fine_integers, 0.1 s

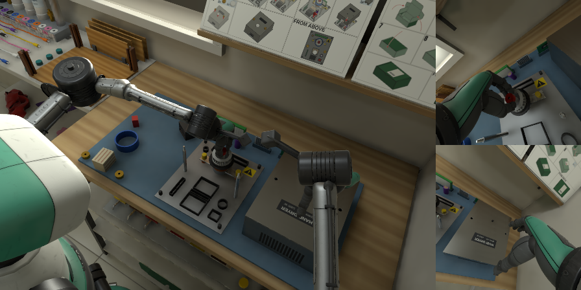R 581 -208 259, 0 -1 -100, 98 19 0, 96, tips 15 -12 123, 21 106 124, 4 106 125, -13 107 122, -28 104 102. L 589 94 106, 0 0 -100, -90 -44 0, 16, tips 16 -30 124, 24 -60 126, 6 -62 125, -10 -40 59, -21 -40 53. Base. Camera 179 -357 811, 44 50 -75, 78 -62 4
58109,-20800,25852,19973,24168,-93,9600,1500,-1208,12305,2110,10568,12423,396,10635,12531,-1254,10673,12161,-2815,10439,10221,58876,9431,10631,26655,-16584,-31,1629,1578,-3008,12429,2356,-6039,12568,551,-6234,12476,-955,-4014,5890,-2112,-4017,5340,0,0,0

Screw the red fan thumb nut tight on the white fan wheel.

58134,-20760,25863,19970,24161,-107,9600,1492,-1200,12307,2113,10562,12425,393,10631,12533,-1256,10666,12164,-2816,10434,10224,58776,9612,10389,22436,-21962,-42,173,1713,-5089,11733,2175,-4964,12198,540,-5414,12139,-957,-4119,5672,-2071,-4012,5207,1,1,2
